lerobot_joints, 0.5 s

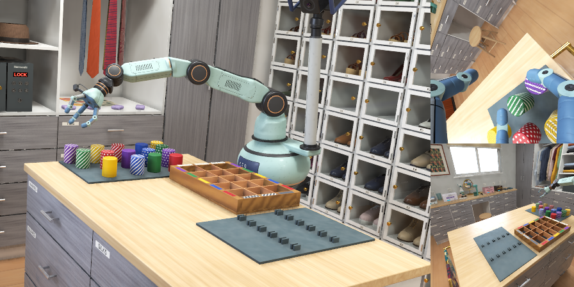R joints 19 61 36 39 41 127, 831 -179 188, 71 17 -68, -66 -16 -73, 78, tips 0 -46 147, 40 24 146, -41 24 146. Torso joints 299. Base. Camera 1680 1921 601, -58 -79 -20, -81 57 10
{"j1.pos": 18.6, "j2.pos": 61.2, "j3.pos": 35.6, "j4.pos": 39.0, "j5.pos": 41.2, "j6.pos": 127.3, "grip.pos": 55, "thumb_x.pos": 0.0, "thumb_y.pos": -46.5, "thumb_z.pos": 146.6, "index_x.pos": 40.4, "index_y.pos": 23.7, "index_z.pos": 146.3, "middle_x.pos": -40.8, "middle_y.pos": 23.7, "middle_z.pos": 146.4, "t1.pos": 299.0, "forward.pos": 0.0, "left.pos": 0.0, "turn_left.pos": 0.0}

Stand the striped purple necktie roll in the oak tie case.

{"j1.pos": 19.3, "j2.pos": 64.6, "j3.pos": 37.5, "j4.pos": 48.1, "j5.pos": 35.8, "j6.pos": 117.8, "grip.pos": 55, "thumb_x.pos": 0.0, "thumb_y.pos": -46.1, "thumb_z.pos": 146.4, "index_x.pos": 40.2, "index_y.pos": 23.7, "index_z.pos": 146.3, "middle_x.pos": -40.5, "middle_y.pos": 23.6, "middle_z.pos": 146.4, "t1.pos": 299.0, "forward.pos": 0.1, "left.pos": -0.1, "turn_left.pos": 0.0}
